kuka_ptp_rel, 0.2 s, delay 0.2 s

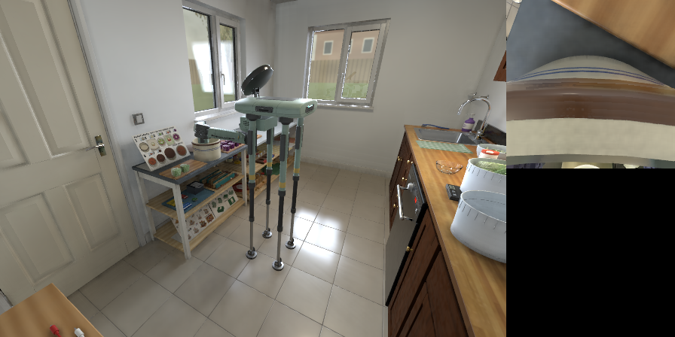R joints -67 106 89 119 77 88 9, 636 65 841, -4 8 -100, 87 49 0, 52. Torso joints 604. Base. Camera -627 1330 1467, 47 -78 -41, -86 -52 -1

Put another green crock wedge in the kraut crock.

PTP_REL {A1 0.05, A2 -0.14, A3 0.08, A4 -0.34, A5 -0.32, A6 0.08, A7 -0.13}
GRIP(66.6)
